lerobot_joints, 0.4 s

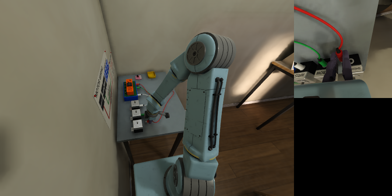R joints 17 28 32 138 -30 20 -58, 395 84 44, 1 14 -99, -100 1 0, 13. Torso joints 519. Base. Camera 19 170 658, 68 -12 -72, -18 -98 0
{"j1.pos": 16.7, "j2.pos": 28.4, "j3.pos": 32.1, "j4.pos": 137.8, "j5.pos": -29.9, "j6.pos": 19.8, "j7.pos": -58.4, "grip.pos": 18, "t1.pos": 519.0, "forward.pos": 0.0, "left.pos": 0.0, "turn_left.pos": 0.0}

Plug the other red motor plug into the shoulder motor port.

{"j1.pos": 8.7, "j2.pos": 28.1, "j3.pos": 27.6, "j4.pos": 140.8, "j5.pos": -30.1, "j6.pos": 14.9, "j7.pos": -51.5, "grip.pos": 1, "t1.pos": 519.0, "forward.pos": -0.1, "left.pos": 0.0, "turn_left.pos": 0.0}
